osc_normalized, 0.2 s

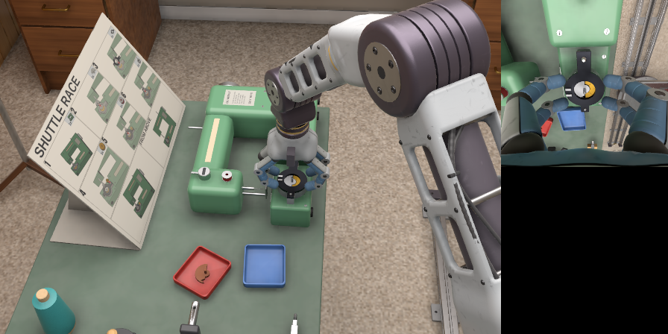R 603 -495 82, 0 -1 -100, -100 -1 0, 51, tips 18 -33 136, 18 33 132, -18 33 132, -18 -33 132. Base. Camera 550 275 999, 11 -65 -75, -99 -12 -4

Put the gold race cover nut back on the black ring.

[-0.007, -0.008, 0.087, 0.001, 0.000, 0.083, 0.27, 0.000, 0.024, -0.028, 0.000, -0.036, -0.019, 0.000, -0.036, -0.019, 0.000, 0.039, -0.021, 0.000, 0.000, 0.000]
